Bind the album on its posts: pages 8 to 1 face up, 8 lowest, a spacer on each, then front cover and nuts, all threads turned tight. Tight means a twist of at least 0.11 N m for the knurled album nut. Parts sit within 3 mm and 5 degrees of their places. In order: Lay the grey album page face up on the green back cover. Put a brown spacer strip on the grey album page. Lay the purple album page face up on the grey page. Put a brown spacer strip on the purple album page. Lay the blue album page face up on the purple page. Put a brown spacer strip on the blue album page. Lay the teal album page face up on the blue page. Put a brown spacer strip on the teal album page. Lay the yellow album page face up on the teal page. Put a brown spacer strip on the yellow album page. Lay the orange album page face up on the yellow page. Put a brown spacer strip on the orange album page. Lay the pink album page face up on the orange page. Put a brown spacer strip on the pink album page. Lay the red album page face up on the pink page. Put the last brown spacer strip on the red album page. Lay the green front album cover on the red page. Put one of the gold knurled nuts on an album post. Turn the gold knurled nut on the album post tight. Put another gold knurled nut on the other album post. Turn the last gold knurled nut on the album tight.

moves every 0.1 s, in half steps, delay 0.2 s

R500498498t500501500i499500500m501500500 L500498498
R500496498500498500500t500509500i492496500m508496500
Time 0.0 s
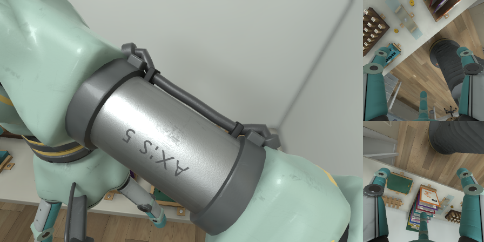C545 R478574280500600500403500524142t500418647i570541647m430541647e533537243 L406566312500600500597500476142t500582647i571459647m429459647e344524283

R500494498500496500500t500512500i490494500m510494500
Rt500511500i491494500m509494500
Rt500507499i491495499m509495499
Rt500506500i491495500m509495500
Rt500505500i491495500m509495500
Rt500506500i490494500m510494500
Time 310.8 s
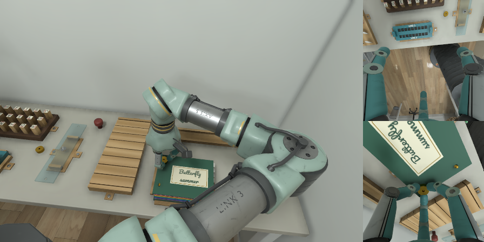C545 R494632339500600500403500474018t500483646i515507646m486509646e552572299 L349566322500600500594500533142t500582647i571459647m429459647e312524264

R500496496500532500500i481492491m515484489
R500496496500562500500
R500498496500588500500
R500498496500594500500i479494490m514484489
R498498496500572500500i477496489m514487490
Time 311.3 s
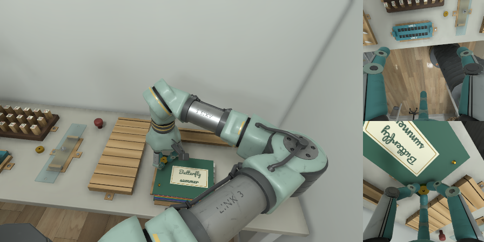C545 R494632339500600500400500497018t500483646i518505647m486507646e552572299 L349566322500600500594500533142t500582647i571459647m429459647e312524264

hold
Ri477500490m514484490
hold
Ri477502490m514482489
hold
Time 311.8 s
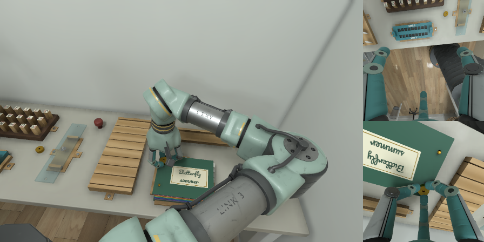C545 R494632339500600500404500528017t500484646i516503646m486509646e552573298 L349566322500600500594500533142t500582647i571459647m429459647e312524264

R498498498502502500500t500511495i483499493m512489493 L498498494
R498496498500506500500t500504498i494500498m504495498 L489498482
R500494498500508500500t500499500i501500500m499500500 L481498467
R498490498t500498500i501502500m498500500 L465498443
R498480498t500497500i502503500m497501500 L455498424
R496462498500492500500t500496500i503503500m496501500 L446496412
R488446499500482500500t500494500i505507500m495502500 L442496406
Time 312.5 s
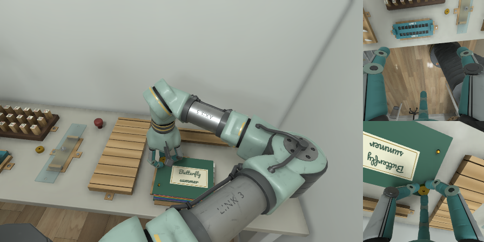C545 R494631339500600500405500531023t500481646i519504647m484511646e552573299 L345566315500600500594500533142t500582647i571459647m429459647e307525258

R456448502500468500500i503507500m495502500 L442498404
R418460508500460500500m497501500 L444498406
R382478513500454500500i500503500 L452500420
R363490516500454498500i500502500m499500500 L461500440
R353494516502454500500 L476500461
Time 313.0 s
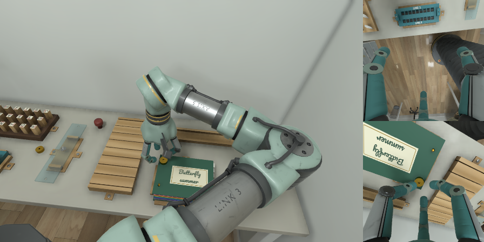C545 R487624340500600500401500515034t500475646i522511647m479513646e546572307 L335566299500600500594500533142t500582647i571459647m429459647e297527241

R351496517502454500500e378500601
R353496516502452500500e376496592
R353498516500452500500 L500496496
R353498516500452500500
R350498515500454500500
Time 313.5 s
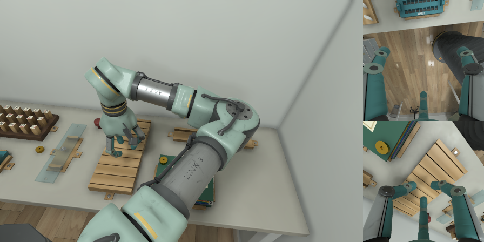C545 R459623344500600500401500484035t500475646i522512647m478513646e523573326 L331566293500600500594500533142t500582647i571459647m429459647e295528237

R350496515500454502500
R352498514500454502500
R353496516502454502500
R355498516502454500500
R353498516502454500500
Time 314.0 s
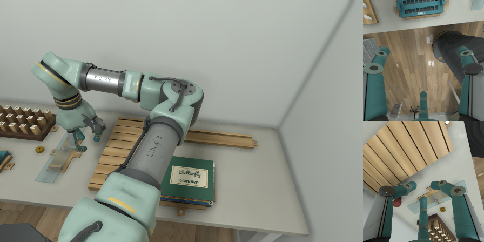C545 R430623348500600499411500454035t500475646i522513647m478513646e496572338 L331566293500600500594500533142t500582647i571459647m429459647e295528237

R353498516500454500500
R355496516500454502500
R359500516502454502500
R384516513502462502500
R416534508502472502500
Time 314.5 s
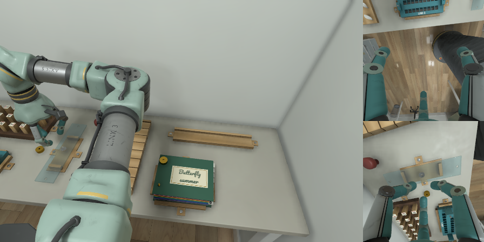C545 R401623352501600499430500429035t500475646i522513647m478513646e467568340 L331566293500600500594500533142t500582647i571459647m429459647e295528237

R454550504502484502500
R480556501
R494548500500496502500
R500538500500498500500
R502522498
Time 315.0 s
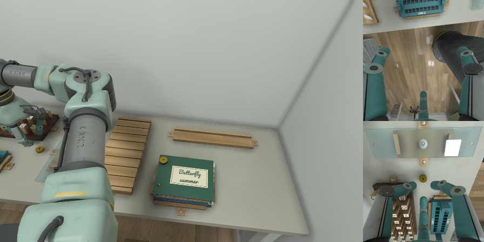C545 R387631354500600500442500419035t500475646i522513647m478513646e456573338 L331566293500600500594500533142t500582647i571459647m429459647e295528237

hold
hold
hold
hold
hold
